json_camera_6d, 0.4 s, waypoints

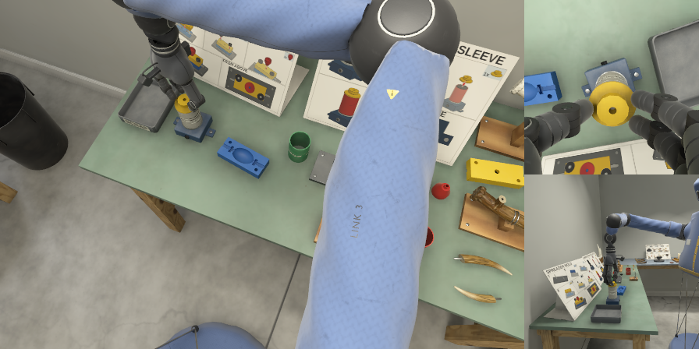R -194 -191 908, 1 39 92, -72 -64 28, 39, tips 0 -32 177, 15 30 178, -15 31 178. Base. Camera 901, -2 -40 -92
{"arm": {"position": [-0.194, -0.191, 0.908], "rotation": [-0.698, 0.660, -0.278, -0.716, -0.640, 0.279], "gripper": 0.039, "thumb": [0.000, -0.032, 0.177], "index": [0.015, 0.030, 0.178], "middle": [-0.015, 0.031, 0.178]}, "base": [0.000, 0.000, 0.000]}

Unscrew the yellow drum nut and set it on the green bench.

{"arm": {"position": [-0.195, -0.190, 0.909], "rotation": [-0.999, 0.046, -0.009, -0.046, -0.916, 0.399], "gripper": 0.029, "thumb": [0.000, -0.024, 0.176], "index": [0.015, 0.024, 0.177], "middle": [-0.015, 0.024, 0.177]}, "base": [0.000, 0.000, 0.000]}
